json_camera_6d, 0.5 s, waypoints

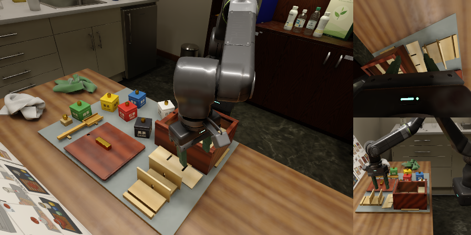R 46 92 535, 6 71 70, -83 42 -36, 62. Base. Camera 539, 8 -79 -61
{"arm": {"position": [0.046, 0.092, 0.535], "rotation": [0.553, 0.561, -0.616, -0.832, 0.421, -0.363], "gripper": 0.062}, "base": [0.000, 0.000, 0.000]}

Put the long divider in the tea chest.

{"arm": {"position": [0.048, 0.123, 0.553], "rotation": [0.764, 0.441, -0.471, -0.645, 0.558, -0.522], "gripper": 0.062}, "base": [0.000, 0.000, 0.000]}
